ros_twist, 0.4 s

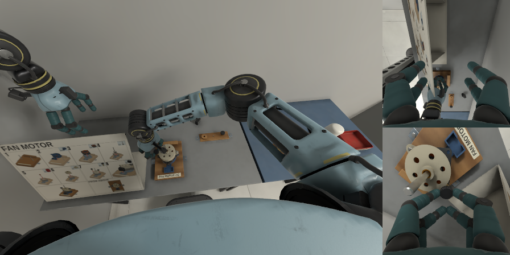R 376 133 909, 6 6 -100, -74 68 0, 19, tips 18 -17 130, 19 18 131, -19 7 127, -19 -7 127. L 420 313 1115, 0 0 -100, 100 -3 0, 77, tips 18 47 131, 19 -47 131, -19 -47 131, -19 46 131. Base. Head -8 57. Camera 123 -7 1453, 53 -8 -84, -14 -99 0

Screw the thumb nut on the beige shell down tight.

right_twist: {linear: {x: -0.019, y: 0.013, z: 0.001}, angular: {x: 0.00, y: -0.01, z: 1.28}}
right_gripper: {position: 0.026}
right_thumb: {thumb_x: 0.000, thumb_y: -0.021, thumb_z: 0.003}
right_index: {index_x: 0.000, index_y: 0.028, index_z: 0.007}
right_middle: {middle_x: 0.000, middle_y: 0.012, middle_z: 0.002}
right_ring: {ring_x: 0.000, ring_y: -0.012, ring_z: 0.002}
left_twist: {linear: {x: 0.000, y: 0.000, z: 0.000}, angular: {x: 0.00, y: 0.00, z: 0.00}}
left_gripper: {position: 0.077}
left_thumb: {thumb_x: 0.000, thumb_y: 0.000, thumb_z: 0.000}
left_index: {index_x: 0.000, index_y: 0.000, index_z: 0.000}
left_middle: {middle_x: 0.000, middle_y: 0.000, middle_z: 0.000}
left_ring: {ring_x: 0.000, ring_y: 0.000, ring_z: 0.000}
cmd_vel: {linear: {x: 0.000, y: 0.000}, angular: {z: 0.000}}
head: {pan: 0.00, tilt: 0.00}
